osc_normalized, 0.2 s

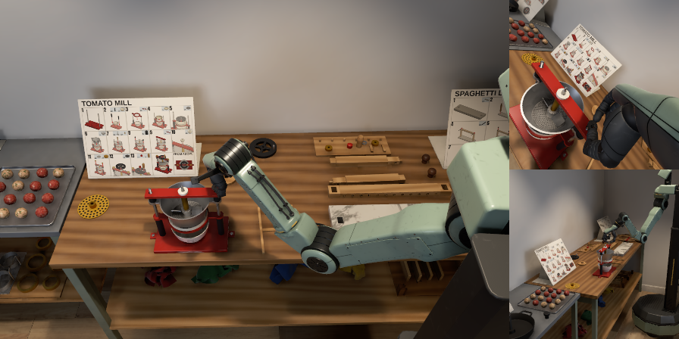R 383 563 1037, 0 0 -100, 91 42 0, 6, tips 23 36 129, 24 71 129, 8 52 81, -13 49 72. Base. Camera -423 374 1948, 70 7 -72, 8 -100 -2

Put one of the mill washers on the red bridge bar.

[-0.003, 0.001, -0.001, 0.000, 0.000, 0.000, 1.00, -0.003, 0.009, -0.004, -0.005, -0.006, 0.000, 0.000, 0.005, -0.011, 0.000, 0.003, -0.011, 0.000, 0.000, 0.000]
